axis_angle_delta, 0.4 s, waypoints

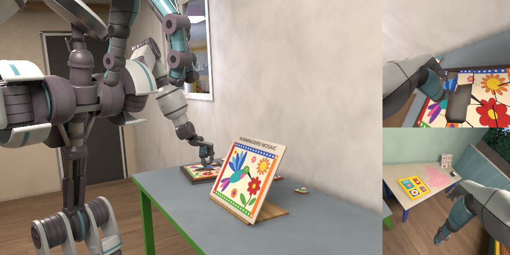R 648 -243 546, 0 0 -100, 100 0 0, 119, tips 21 -14 152, 30 130 154, 6 130 155. L -132 824 53, 0 13 -99, 2 -99 -13, 16, tips 21 -33 153, 23 -83 155, 9 -54 93. Base. Camera 969 -515 538, -66 73 -16, 75 66 -6

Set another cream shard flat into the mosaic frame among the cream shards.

right position: 0.0 0.0 0.0; thumb: 0.0 0.0 0.0; index: 0.0 0.0 0.0; middle: 0.0 0.0 0.0
left position: -0.1 -0.1 0.9; gripper: 1.6; thumb: 0.0 -0.1 0.0; index: 0.0 0.0 0.0; middle: 0.0 0.1 -0.1
base: 0.0 0.0 0.0
